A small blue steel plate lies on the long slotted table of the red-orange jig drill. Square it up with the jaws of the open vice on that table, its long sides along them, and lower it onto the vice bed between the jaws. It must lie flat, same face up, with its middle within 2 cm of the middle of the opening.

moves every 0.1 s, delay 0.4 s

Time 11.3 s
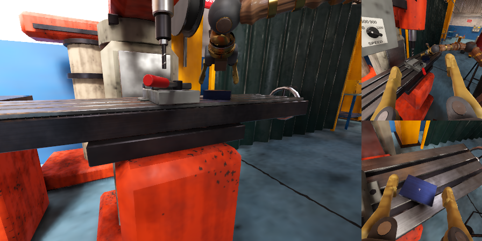C514 R533499391520562576597500475100e589455309 L449440282552507585582468453100e377458176

hold
hold
hold
R501500499
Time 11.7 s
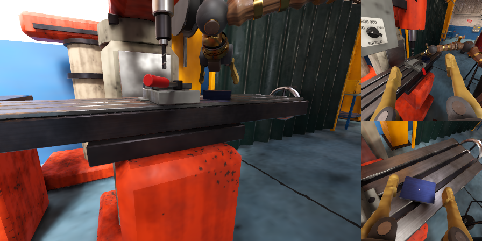C514 R533499390528561574594500465100e586454310 L449440282552507585582468453100e377458176

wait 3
R502505500
R502511502
R503516503
R503516503
R503513502
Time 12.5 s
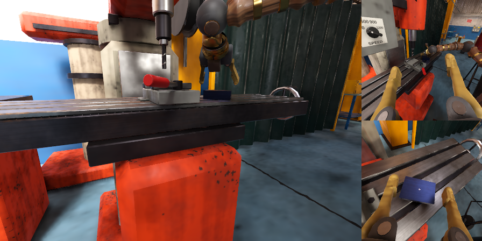C514 R533499391528561574594500465100e586454310 L449440282552507585582468453100e377458176

R503510501
R502505500
hold
hold
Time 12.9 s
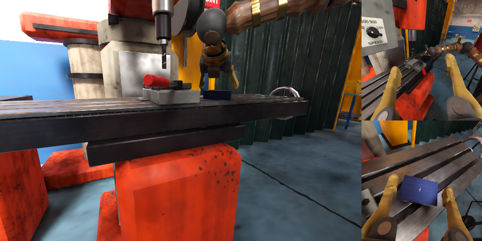C514 R534505392528561574594500465100e585457311 L449440282552507585582468453100e377458176

R501499498500500500460
R501499498500500500460
R501499498500500500460
R501499498500500500490
